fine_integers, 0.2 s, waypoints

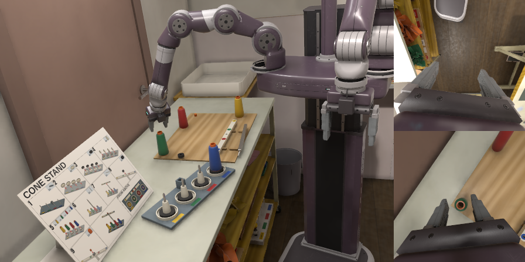R 192 -661 148, -28 -41 -87, -83 56 1, 54. L 458 181 346, 0 0 -100, 0 100 0, 94. Base. Camera 1331 353 795, -74 -53 -42, -52 84 -13
19157,-66102,14843,12547,-23483,3216,5394,45781,18088,34642,2,-31395,-21,9400,0,0,0

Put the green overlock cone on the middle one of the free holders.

19308,-65988,13921,12551,-23481,3223,5394,45792,18063,34645,0,-31406,-12,9400,8,-2,4
